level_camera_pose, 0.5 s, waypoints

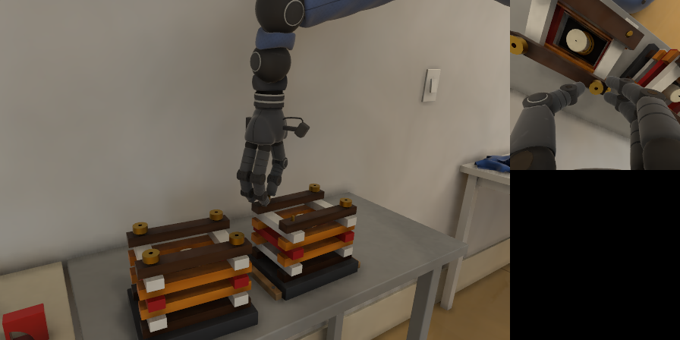R 28 276 713, -1 100 0, -53 0 -85, 33, tips 0 -29 176, 15 27 178, -15 27 178. Base. Camera 456, 1 31 95, 100 -2 0
R507569428499600500447500415033t500500500i500500500m500500500 B500500500

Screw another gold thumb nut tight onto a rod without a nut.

R506569428499600500541501409033t500501500
